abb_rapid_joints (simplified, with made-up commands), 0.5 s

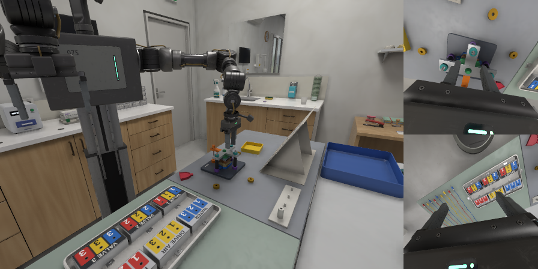R joints 140 12 -134 117 -43 31 -172, 459 -140 387, 0 0 -100, 0 100 0, 110. L joints 89 63 -112 104 -69 -6 -33, 443 455 133, 0 0 -100, 29 -96 0, 46. Torso joints 881. Camera 1003 -117 465, -76 55 -33, 60 80 -3
T_ROB_R: MoveAbsJ [139.5,12.3,-133.7,116.6,-42.8,31.1,-171.7], v10, fine, tool0;
T_ROB_R: g_MoveTo 110.0;
T_ROB_L: MoveAbsJ [89.4,62.6,-111.7,104.1,-68.7,-5.7,-32.7], v10, fine, tool0;
T_ROB_L: g_MoveTo 45.6;
Set_torso [881.1];

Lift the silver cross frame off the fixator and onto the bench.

T_ROB_R: MoveAbsJ [139.7,12.3,-133.7,116.5,-42.7,31.3,-171.7], v10, fine, tool0;
T_ROB_L: MoveAbsJ [87.2,61.3,-114.5,101.8,-64.1,-6.7,-33.9], v60, fine, tool0;
Set_torso [880.0];
